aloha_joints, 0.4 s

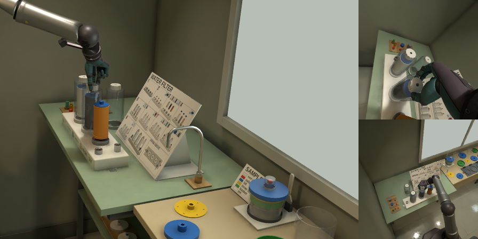R joints -8 29 -27 82 52 67 -88, 595 6 234, -1 0 -100, 59 81 -1, 34, tips 14 21 124, 24 70 126, 6 70 125, -10 40 63, -21 39 58. Torso joints 626. Base. Camera 90 -1597 744, 46 82 -35, 89 -46 8
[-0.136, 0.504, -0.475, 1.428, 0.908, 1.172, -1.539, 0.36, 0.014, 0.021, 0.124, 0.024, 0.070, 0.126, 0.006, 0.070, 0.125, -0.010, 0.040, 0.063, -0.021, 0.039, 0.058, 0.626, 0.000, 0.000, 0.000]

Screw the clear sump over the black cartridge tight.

[-0.615, 0.382, -0.825, 1.685, 0.644, 0.617, -0.547, 0.20, 0.019, 0.047, 0.117, 0.022, 0.056, 0.123, 0.006, 0.058, 0.121, -0.009, 0.040, 0.059, -0.020, 0.040, 0.055, 0.626, 0.000, 0.000, 0.000]
